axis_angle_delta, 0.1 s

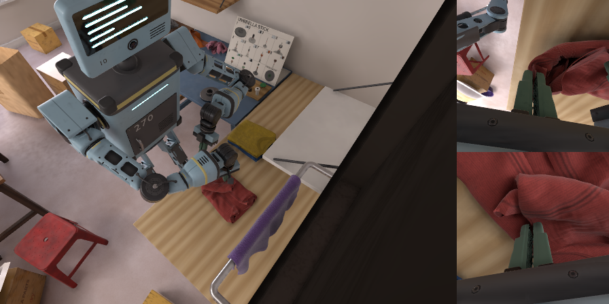R 399 80 816, -7 -1 -100, -43 -90 4, 4. L 252 87 899, -3 -40 -92, 100 2 -4, 4. Base. Camera 813 -345 1854, -39 43 -81, 77 63 -4

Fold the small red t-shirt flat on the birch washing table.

right position: -0.1 -0.2 0.0; gripper: 0.0
left position: 0.0 0.0 0.0; rotation: -0.07 0.35 0.93 0.1; gripper: 0.2
